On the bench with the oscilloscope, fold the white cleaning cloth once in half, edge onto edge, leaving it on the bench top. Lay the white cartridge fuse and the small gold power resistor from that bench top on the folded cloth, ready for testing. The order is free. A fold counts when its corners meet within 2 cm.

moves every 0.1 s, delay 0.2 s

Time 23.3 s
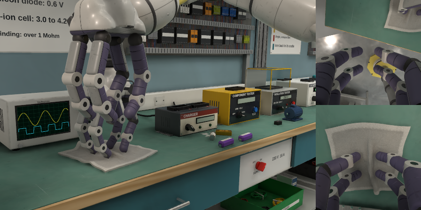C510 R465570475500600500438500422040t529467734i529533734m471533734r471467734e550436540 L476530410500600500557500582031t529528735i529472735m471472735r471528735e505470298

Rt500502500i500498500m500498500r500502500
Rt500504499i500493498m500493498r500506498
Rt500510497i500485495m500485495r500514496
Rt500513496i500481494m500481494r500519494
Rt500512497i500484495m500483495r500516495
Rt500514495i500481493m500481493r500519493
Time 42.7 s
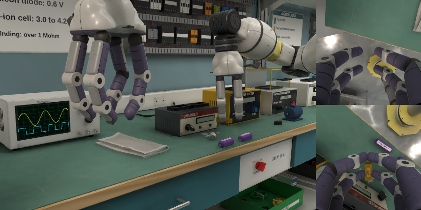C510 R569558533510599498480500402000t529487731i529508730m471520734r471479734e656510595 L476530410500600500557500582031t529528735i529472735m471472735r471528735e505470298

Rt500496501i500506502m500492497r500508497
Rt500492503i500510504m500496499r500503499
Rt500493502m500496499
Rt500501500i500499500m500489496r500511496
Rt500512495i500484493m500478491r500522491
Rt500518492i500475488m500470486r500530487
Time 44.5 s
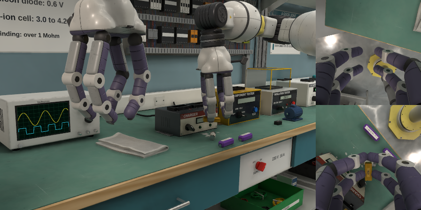C510 R552554518512599502504502400000t529488731i529508729m471520734r471479734e630469595 L476530410500600500557500582031t529528735i529472735m471472735r471528735e505470298

R448498482498481502500t500495502i500506503m500493498r500507498
R447499483498482502500t500492503i500510504m500496499r500503499e453465477
R444499483498482503500m500496499r500504499e452473475
R445499482499483503500t500502499i500497498m500488495r500512495e454480475
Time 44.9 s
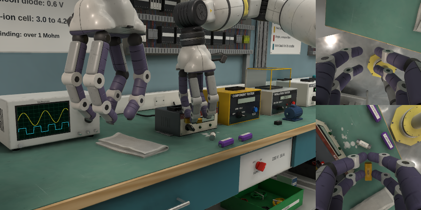C510 R532553511512599504529500404003t529483732i529512732m471521735r471478735e608447586 L476530410500600500557500582031t529528735i529472735m471472735r471528735e505470298

R443499482499483503500t500513494i500483492m500477490r500523490e454483473
R444499482499483503500t500518492i500475488m500470486r500530486e456488473
R447500484499482502500i500481491m500471487r500530487e460492475
R451501488499482503500t500507498i500490496m500477491r500524491e466497478
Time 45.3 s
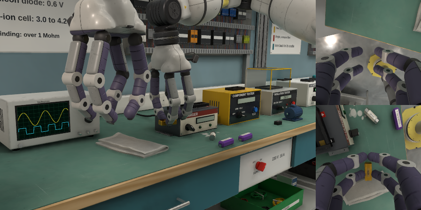C510 R509553504511599505551499414000t529487730i529508729m471520734r471479734e587439573 L476530410500600500557500582031t529528735i529472735m471472735r471528735e505470298

R451503495499483503500t500501500i500498500m500485494r500516495e471501481
R448506502500485503500t500495502i500506503m500493498r500507498e472505482
R451510507500486503500t500492502i500510504m500496499r500503499e475508485
R458515510500487503500t500494502m500496499r500504499e479511489
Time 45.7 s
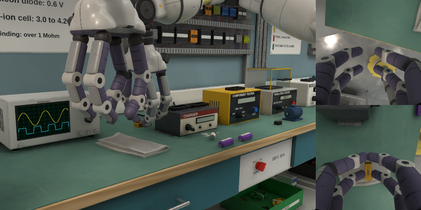C510 R488554502509599507570498429000t529486731i529509730m471521734r471478734e572439564 L476530410500600500557500582031t529528735i529472735m471472735r471528735e505470298

R474520508500492503500t500502500i500497499m500488496r500512496
R489524504500497503500t500513495i500483492m500477490r500523490
R497522502t500518492i500475488m500470486r500530486
R500519501r500530487
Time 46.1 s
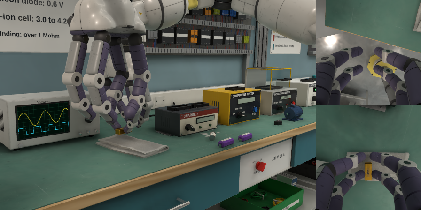C510 R476562504508599508578498438000t529485732i529510731m471520734r471478734e564443560 L476530410500600500557500582031t529528735i529472735m471472735r471528735e505470298

R500510500t500506497i500491495m500478490r500523490
R501504500t500492501i500508501m500495496r500506496
Rt500480504i500524505m500509500r500492500
Rt500479504i500526506m500512501r500489501
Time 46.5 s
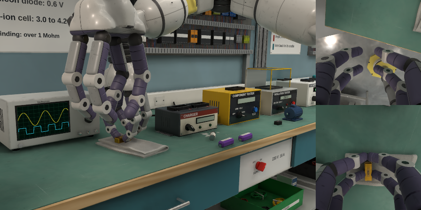C510 R476567505506599508579500438000t529486730i529509729m471521734r471479734e563444560 L476530410500600500557500582031t529528735i529472735m471472735r471528735e505470298

Rt500486503m500512502r500488502
Ri500508501m500507501r500493501
Ri500501500m500502500r500498500
Rt500501500m500499500r500501500
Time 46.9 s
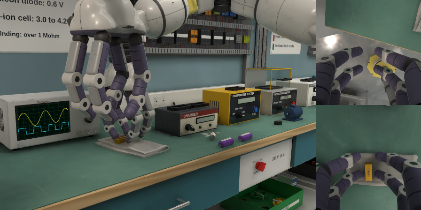C510 R476567505506600508578500438041t529466734i529534735m471533735r471467735e564444560 L476530410500600500557500582031t529528735i529472735m471472735r471528735e505470298

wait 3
Rt500501500i500499500
R500494500
R500483500e504496501
R505472497501499500500e507490501
R514469493502498499500e508486500
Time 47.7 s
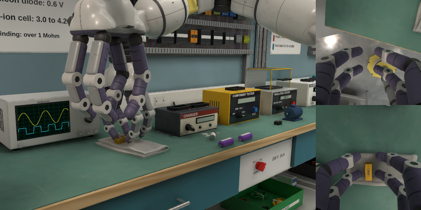C510 R476565505506600508578500438039t529468734i529532734m471532735r471468735e565444560 L476530410500600500557500582031t529528735i529472735m471472735r471528735e505470298

R527475488504496498500e509484499
R540487485505494497500e509486500
R550496489506493496500e511488502
R553498499507492495500e513489504
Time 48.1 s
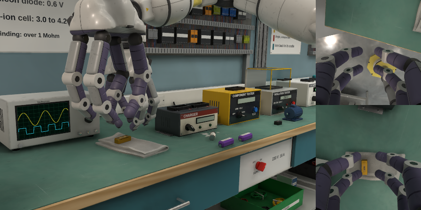C510 R484554501506599511581502441038t529468734i529532734m471532735r471468735e569438561 L476530410500600500557500582031t529528735i529472735m471472735r471528735e505470298

R555497507508491494500e516491507
R555497512507491494500e518494509
R554497513507492494500e519495511
R554497513507493494500e519496510
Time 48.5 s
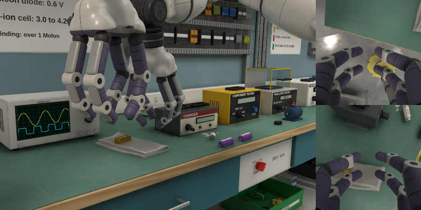C510 R505553502508597522587504452038t529468734i529532734m471532735r471468735e577434565 L476530410500600500557500582031t529528735i529472735m471472735r471528735e505470298

R553497512507493494500e517497509
R554498513507493494500e517497508
R554498517507492494500i500499500e519498509
R551498522508492494500e520501511
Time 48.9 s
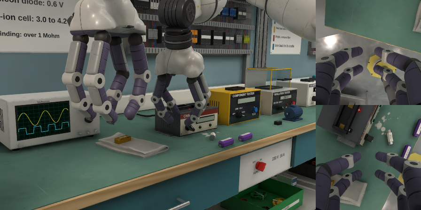C510 R527551507509594532592504462038t529468734i529532734m471532735r471468735e587433570 L476530410500600500557500582031t529528735i529472735m471472735r471528735e505470298

R544500528508493493500e520506513
R536503533508493493500e520511515
R525509529506495495500
R513515518
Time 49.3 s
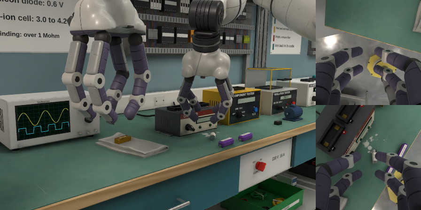C510 R547551517509590542596503474037t529468734i529531734m471532735r471468735e598436577 L476530410500600500557500582031t529528735i529472735m471472735r471528735e505470298

R505515507
R501509502
hold
hold
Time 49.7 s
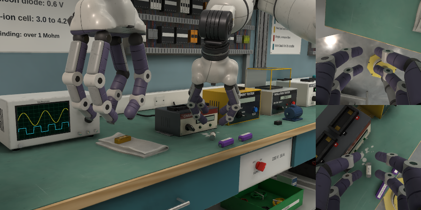C510 R552556524510588546597501477037t529468734i529531734m471532735r471468735e599439579 L476530410500600500557500582031t529528735i529472735m471472735r471528735e505470298

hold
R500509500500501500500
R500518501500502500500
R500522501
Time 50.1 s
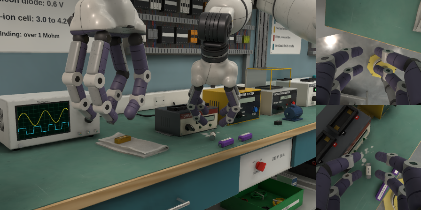C510 R552556524511588546597500477037t529468734i529531734m471532735r471468735e599439579 L476530410500600500557500582031t529528735i529472735m471472735r471528735e505470298

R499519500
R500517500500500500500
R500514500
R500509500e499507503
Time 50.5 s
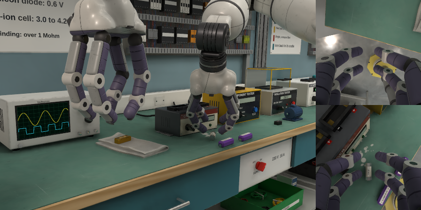C510 R552564524512588547597500475037t529468734i529531734m471532735r471468735e593441578 L476530410500600500557500582031t529528735i529472735m471472735r471528735e505470298

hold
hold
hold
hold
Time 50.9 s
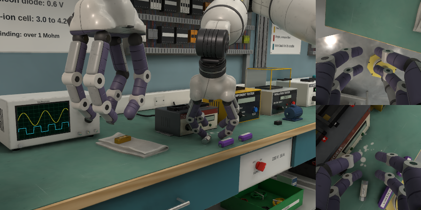C510 R552567524512588547597500475037t529468734i529531734m471531734r471468734e593442578 L476530410500600500557500582031t529528735i529472735m471472735r471528735e505470298

R499492496t500502500i500498500m500498500r500502500
R497484493499500500500t500507498i500490497m500490497r500510497
R495483491493501502500t500513496i500481494m500481494r500519494
R495491491488502504500t500515495i500479493m500479493r500521493
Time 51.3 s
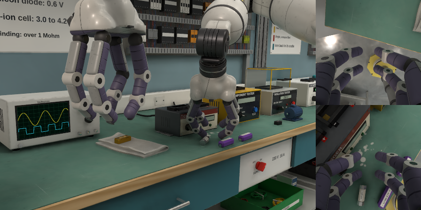C510 R551565523512588546597500475035t529469734i529530734m471531734r471469734e593441578 L476530410500600500557500582031t529528735i529472735m471472735r471528735e505470298

R494498490484502505500t500496502i500507503m500507503r500494503
R493500486484502504500m500514505r500486505
R492499484484502504500
R492499484485502505500
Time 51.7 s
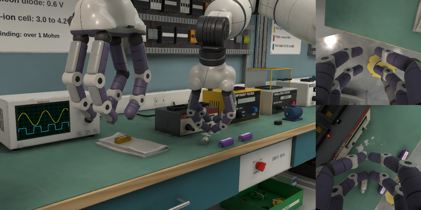C510 R549562518508595531596501473015t529478732i529518731m471519732r471481731e608448586 L476530410500600500557500582031t529528735i529472735m471472735r471528735e505470298

R492500484485502505500
R492500484484502505500
R492500484484502505500
R493500485484502505500
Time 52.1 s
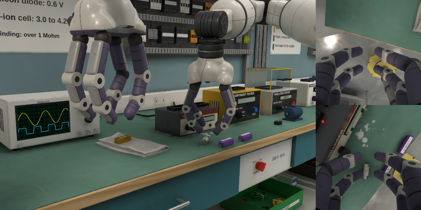C510 R545562510503599510595500470032t529471735i529529735m471529734r471471734e619459592 L476530410500600500557500582031t529528735i529472735m471472735r471528735e505470298

R494501488485502505500
R495503490487502505500
R497509493492501503500
R497514494
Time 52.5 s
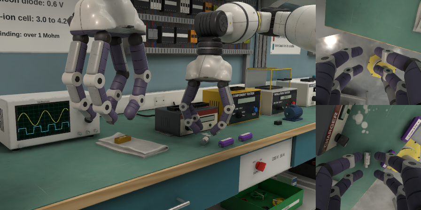C510 R542562504497599489595500468032t529471735i529529735m471529734r471471734e630472596 L476530410500600500557500582031t529528735i529472735m471472735r471528735e505470298

R498517496499500501500
R500517499
R501511500
Re502506501
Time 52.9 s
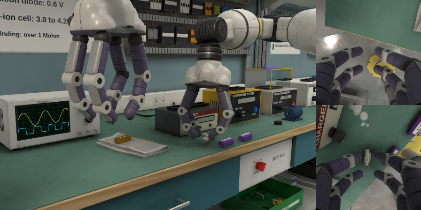C510 R541567501495599484594500467032t529471735i529529735m471529734r471471734e630474596 L476530410500600500557500582031t529528735i529472735m471472735r471528735e505470298

R500501500500500500500
hold
Rt500506500i500494500m500494500r500505500
Rt500512500i500488500m500488500r500511500
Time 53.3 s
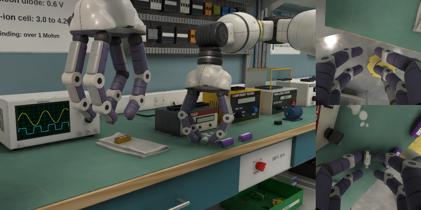C510 R541569501494599484594500467032t529471735i529529734m471529734r471471734e630475596 L476530410500600500557500582031t529528735i529472735m471472735r471528735e505470298

Rt500512500r500512500
Rt500503499i500495499m500495499r500505499
Rt500509495i500485493m500487494r500513494
Rt500516491i500475488m500479489r500521489
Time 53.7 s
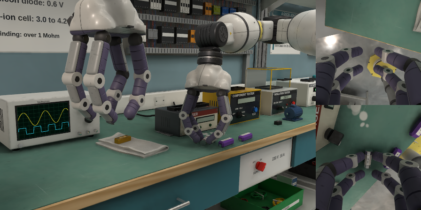C510 R541569502494599484594500467016t529480735i529522735m471518734r471481735e630475596 L476530410500600500557500582031t529528735i529472735m471472735r471528735e505470298

R500499500t500519491i500473487m500477489r500523489
R500488500t500515495i500480492m500489496r500511496
R500476500t500509498i500488496m500498500r500502500
R500471499t500509497i500487495m500497499r500503499
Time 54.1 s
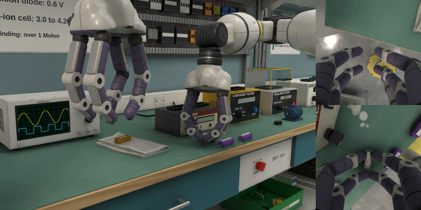C510 R541569501494599484594500467013t529481733i529520733m471510730r471490729e631475596 L476530410500600500557500582031t529528735i529472735m471472735r471528735e505470298

R500475500t500512495i500484494m500494497r500506497
R499485500t500514494i500481492m500490496r500510496
Rt500516493i500478491m500488495r500512495
Rt500517492i500475489m500485493r500515493
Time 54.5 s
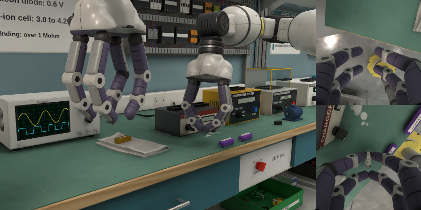C510 R541558502494599484594501467014t529480734i529520734m471510730r471489730e632474596 L476530410500600500557500582031t529528735i529472735m471472735r471528735e505470298

Rt500519492i500472488m500483492r500517492
R498500499
R489499496500501500500t500519492
R477499492500503500500
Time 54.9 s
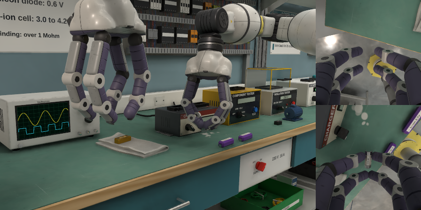C510 R541558501494599484594500467013t529481734i529520734m471510730r471490730e631473596 L476530410500600500557500582031t529528735i529472735m471472735r471528735e505470298

R464498488500506500500e463464488
R455498485500507500500e454461483
R448497483500508500500e449461479
R448497483500507501500
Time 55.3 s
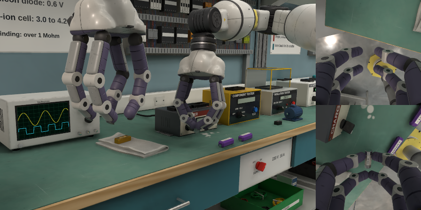C510 R530558498494599485592500462013t529481734i529520734m471510730r471490730e616458591 L476530410500600500557500582031t529528735i529472735m471472735r471528735e505470298

R447497482499508502500
R448497482499508502500
R447497483500508502500e458482474
R448498483500508502500e461487475
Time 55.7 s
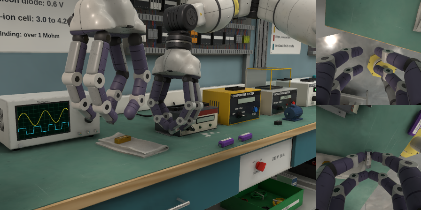C510 R509557491494599485588498452013t529481734i529520734m471510730r471490730e595445580 L476530410500600500557500582031t529528735i529472735m471472735r471528735e505470299

R454502485500507503500e466492478
R463507488500506503500
R478515494
R492521499
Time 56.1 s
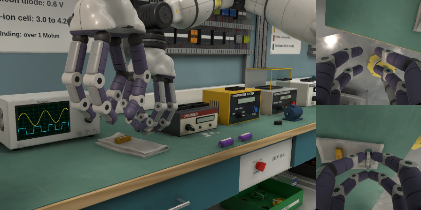C510 R489557484493599486583498444013t529481734i529520734m471510730r471490730e578440569 L476530410500600500557500582031t529528735i529472735m471472735r471528735e505470298

R500521502
R501516501t500514494i500479491m500487494r500513494
R501508500t500505498i500493497m500496498r500504498
Rt500499500i500501500m500501500r500499500
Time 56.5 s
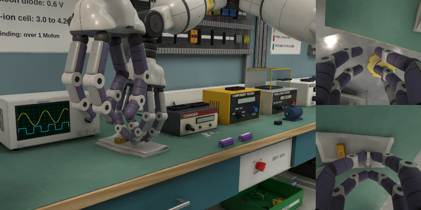C510 R485565483491599487582499442013t529481734i529520734m471510730r471490730e575442568 L476530410500600500557500582031t529528735i529472735m471472735r471528735e505470298

Rt500497500i500503500m500503500r500497500
Rt500495500i500504500m500505500r500495500
Rt500489500i500510500m500514502r500487502
Rt500491500i500508500m500515503r500485503
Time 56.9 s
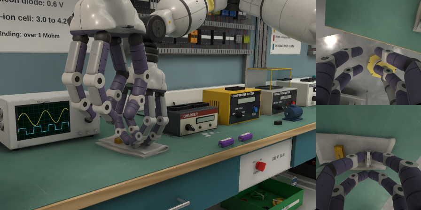C510 R485566483490599487582500442018t529478734i529522734m471512730r471487730e576442568 L476530410500600500557500582031t529528735i529472735m471472735r471528735e505470298

Rt500495500m500513503r500487503
Rm500508502r500492502
hold
Rr500498501
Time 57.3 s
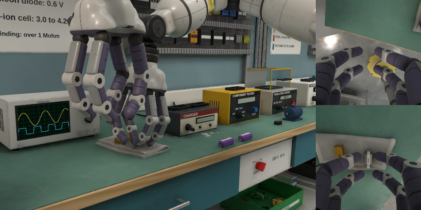C510 R485566483490599487582500442036t529469734i529531734m471527733r471472733e576442568 L476530410500600500557500582031t529528735i529472735m471472735r471528735e505470298

Ri500500501
Rm500501501
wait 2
R500488500e504499502
R500475499t500494500i500506500m500506500r500494500e508495503
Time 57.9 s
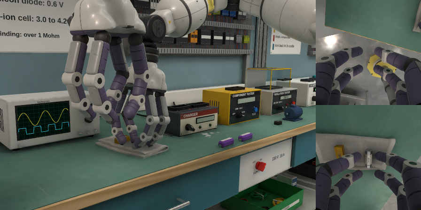C510 R485566483490599487582500442036t529469734i529531735m471531735r471469734e576442568 L476530410500600500557500582031t529528735i529472735m471472735r471528735e505470298

R502462495t500482500i500518500m500518500r500482500
R506459487t500471500i500529499m500529499r500471500
R510458477t500475500i500526500m500526500r500473500
R515458468r500483500e500478488
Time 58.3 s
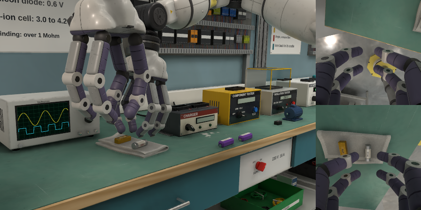C510 R486553481489598486581501442068t529452735i529546735m471546735r471454735e579438568 L476530410500600500557500582031t529528735i529472735m471472735r471528735e505470298

R517460464500500499500i500507500m500507500
R516464467
R512471473
R509479481
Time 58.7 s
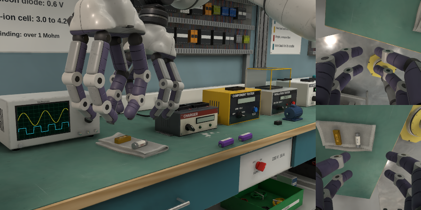C510 R492537468489599487581501441099t529438734i529562735m471562735r471438735e580428563 L476530410500600500557500582031t529528735i529472735m471472735r471528735e505470298

R505490490
hold
R500501499
hold
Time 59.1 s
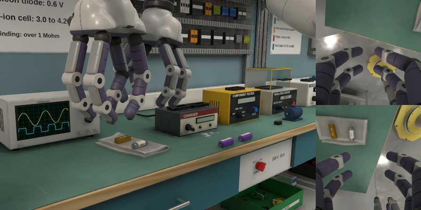C510 R495531463490599487581501442099t529438734i529563735m471563735r471438735e580424561 L476530410500600500557500582031t529528735i529472735m471472735r471528735e505470298

hold
hold
hold
hold
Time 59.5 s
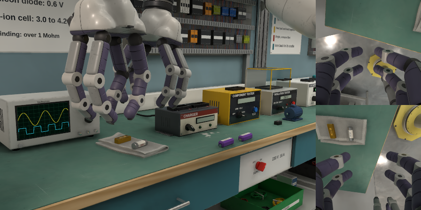C510 R495531463490599486581500442099t529438734i529563735m471563735r471438735e580424561 L476530410500600500557500582031t529528735i529472735m471472735r471528735e505470298

hold
hold
hold
hold
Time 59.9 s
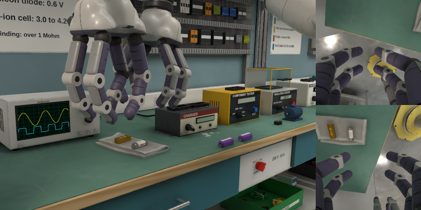C510 R495531463490599486581500442099t529438734i529563735m471563735r471438735e580424561 L476530410500600500557500582031t529528735i529472735m471472735r471528735e505470298

hold
hold
hold
hold
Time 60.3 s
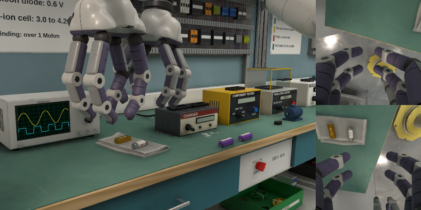C510 R495531463490599486581500442099t529438734i529563735m471563735r471438735e580424561 L476530410500600500557500582031t529528735i529472735m471472735r471528735e505470298

done
